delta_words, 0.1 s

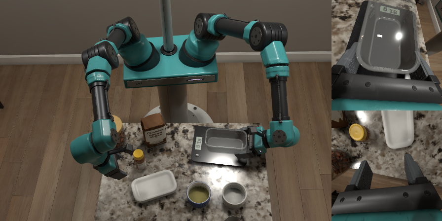R -253 1238 649, 39 91 12, 30 0 -95, 66. L 199 1357 796, -88 46 13, 14 0 99, 94. Camera 2318, -6 81 58, 100 7 0

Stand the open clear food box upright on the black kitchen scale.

L right 13 up 3 near 2 tipaway 0
